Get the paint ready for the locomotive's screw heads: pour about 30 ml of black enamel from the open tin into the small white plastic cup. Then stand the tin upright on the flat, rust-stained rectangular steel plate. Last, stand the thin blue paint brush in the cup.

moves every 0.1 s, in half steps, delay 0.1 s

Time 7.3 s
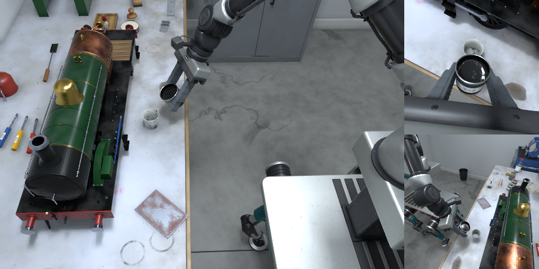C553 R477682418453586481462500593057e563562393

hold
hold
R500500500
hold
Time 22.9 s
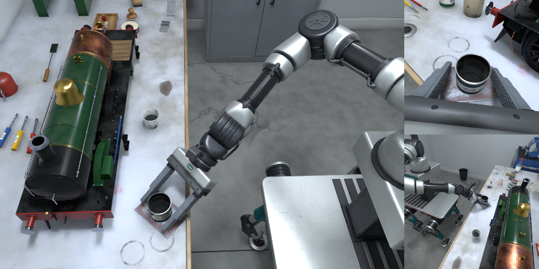C553 R471697333437558449437500578085e577626427

hold
hold
R505472504e512484509
R510442510e517456513
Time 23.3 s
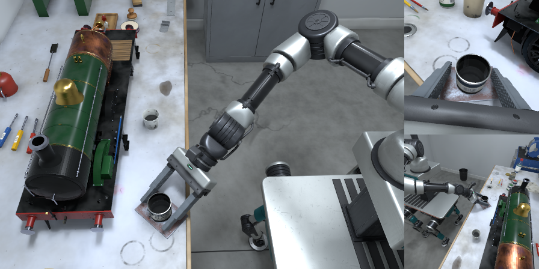C553 R471697333437558449437500578085e577626427

R516404516
R521386520502498499460
R515388526506494499460e515342498
R507402533512490497460e508334482
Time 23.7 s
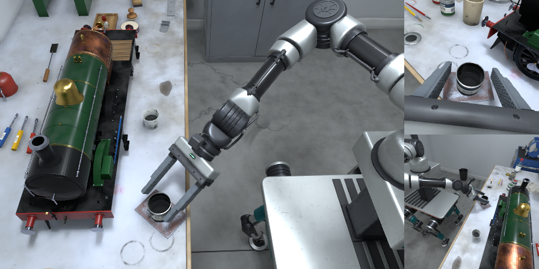C553 R473686336437558449437500578085e579616429

R494420541519486496462e502370476
R480440546527480494500e499424482
R472458551532474491500e490480490
R470472552534468487500e480510493
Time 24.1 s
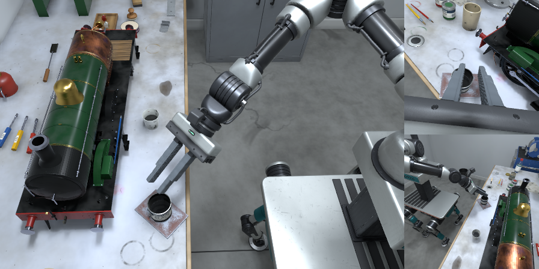C553 R473672342441564451432494573026e581594426

R469478555534466487500
R469480557537466488500
R468480560537466488500
R466478561538466490500
